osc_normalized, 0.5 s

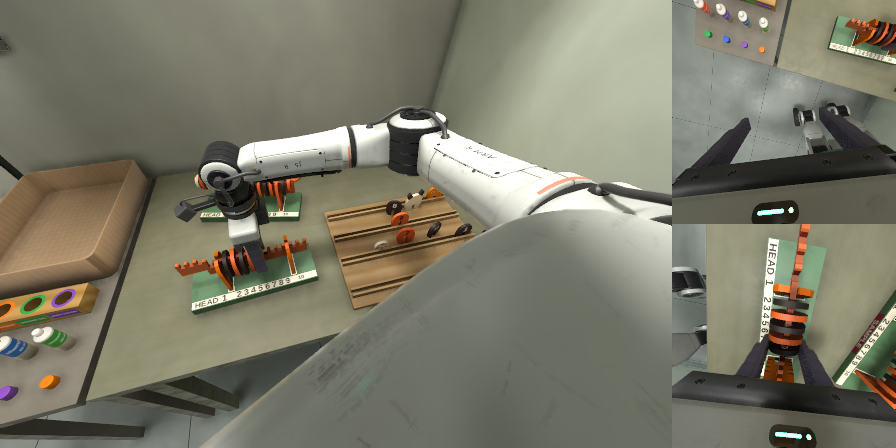R 500 -108 87, 1 0 -100, 94 -35 1, 50. L 359 280 343, 0 0 -100, 0 -100 0, 128. Base. Head -38 49. Camera 130 -48 587, 52 -40 -76, -61 -79 0

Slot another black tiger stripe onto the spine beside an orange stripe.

[0.000, 0.000, 0.021, -0.004, 0.002, 0.000, 0.06, 0.000, 0.000, 0.000, 0.000, 0.000, 0.000, -1.00, 0.000, 0.000, 0.000, 0.000, 0.000]
